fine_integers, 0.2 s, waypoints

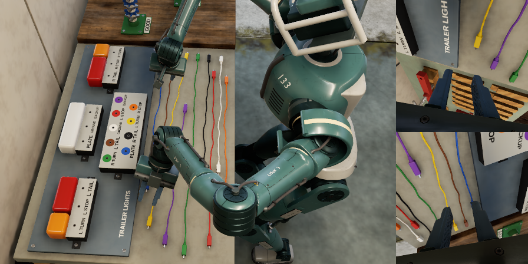R 463 -156 143, 14 -35 -93, 99 -4 16, 30. L 473 296 137, 29 40 -87, -96 16 -24, 30. Base. Camera 314 802 1214, 2 -56 -83, -100 -5 0
46346,-15562,14314,20249,18964,-2000,2984,47349,29614,13691,-17548,19604,1545,2984,0,0,0

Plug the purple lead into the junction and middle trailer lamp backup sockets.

44808,-15074,13545,19643,18325,-4056,2984,46023,31794,12632,-17311,18979,3540,2984,-1,-1,0
